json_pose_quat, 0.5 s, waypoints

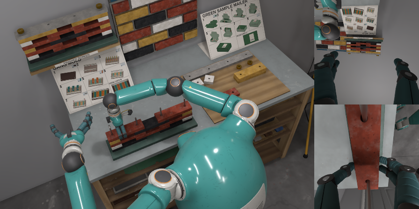R 490 139 133, 0 0 -100, -95 31 0, 54, tips 0 -35 145, 12 35 147, -12 35 147. L 433 348 460, 88 -41 -24, 42 91 0, 126, tips 0 75 145, 12 -74 147, -12 -74 147. Base. Camera -426 519 1421, 54 -37 -76, -65 -75 -10
{"right": {"position": [0.490, 0.139, 0.133], "rotation": [0.001, -0.586, 0.810, 0.000], "gripper": 0.054, "thumb": [0.000, -0.035, 0.145], "index": [0.012, 0.035, 0.147], "middle": [-0.012, 0.035, 0.147]}, "left": {"position": [0.433, 0.348, 0.460], "rotation": [0.601, 0.169, 0.770, -0.133], "gripper": 0.126, "thumb": [0.000, 0.075, 0.145], "index": [0.012, -0.074, 0.147], "middle": [-0.012, -0.074, 0.147]}, "base": [0.000, 0.000, 0.000]}

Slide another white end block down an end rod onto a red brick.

{"right": {"position": [0.489, 0.124, 0.220], "rotation": [0.002, -0.590, 0.808, -0.001], "gripper": 0.073, "thumb": [0.000, -0.046, 0.145], "index": [0.012, 0.044, 0.147], "middle": [-0.012, 0.044, 0.147]}, "left": {"position": [0.434, 0.348, 0.460]}}
